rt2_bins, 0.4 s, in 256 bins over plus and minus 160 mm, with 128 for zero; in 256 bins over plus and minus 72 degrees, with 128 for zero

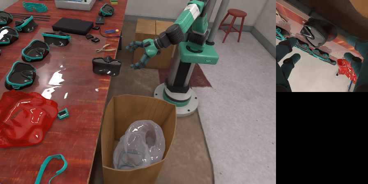R 535 -492 843, -4 -78 -62, 85 30 -43, 92, tips 19 -54 147, 18 54 147, -18 54 147, -18 -54 147. Camera 1338 -478 1373, -72 3 -70, -3 100 8

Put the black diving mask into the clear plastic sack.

0 140 128 101 103 177 121 68 128 128 128 128 128 128 128 128 128 128 128 128
